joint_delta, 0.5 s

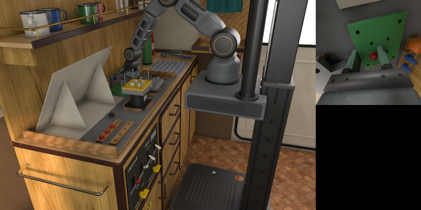R joints 1 46 103 4 17 -100, 555 -6 837, 23 2 -97, 97 7 23, 45. Torso joints 537. Base. Camera -79 1121 1341, 34 -83 -44, -93 -37 -2

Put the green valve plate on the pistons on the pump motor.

R500457513489534510490 B500500500
